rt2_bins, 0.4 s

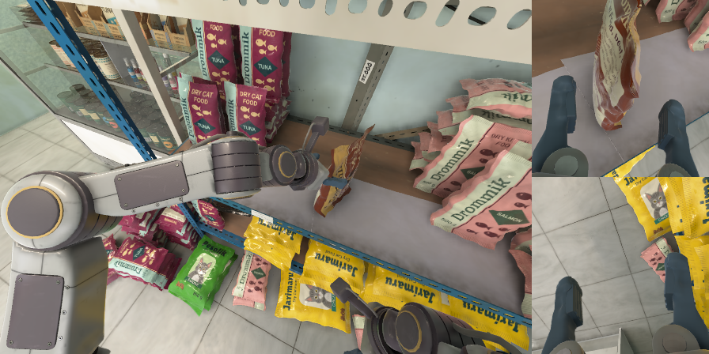R 292 -130 484, -1 11 -99, 100 -7 -1, 72. L 534 18 616, 68 -47 -56, -57 -82 0, 72. Base. Head 24 52. Camera 229 31 941, 56 25 -79, 41 -91 0

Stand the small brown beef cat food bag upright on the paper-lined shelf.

0 128 128 128 128 128 128 0 82 159 135 128 128 128 0 128 128 128 128 128
